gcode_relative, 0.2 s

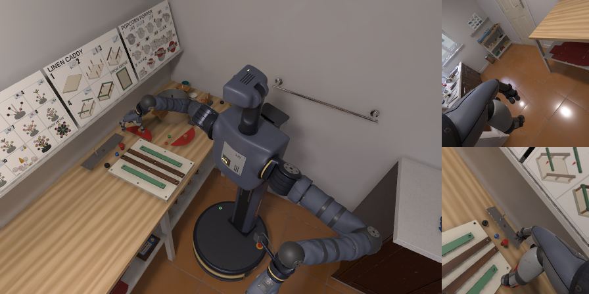R 274 -556 1047, -3 -1 -100, 63 -78 -1, 84, tips 15 -2 124, 24 97 125, 6 96 125, -10 41 66, -21 39 60. L 429 400 1123, 0 0 -100, -100 0 0, 33, tips 14 -23 124, 23 -70 125, 6 -71 125, -10 -40 66, -22 -39 60. Base. Camera 704 441 2090, -50 -44 -75, -71 70 7

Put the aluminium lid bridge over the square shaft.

T1 G91 G1 X-0.5 Y-0.2 Z0.1 A0.0 B0.0 C0.0 S84.1
T2 G91 G1 X1.2 Y-0.8 Z0.2 A0.0 B0.0 C0.0 S32.6
M100 (base) 0.0 0.0 0.9
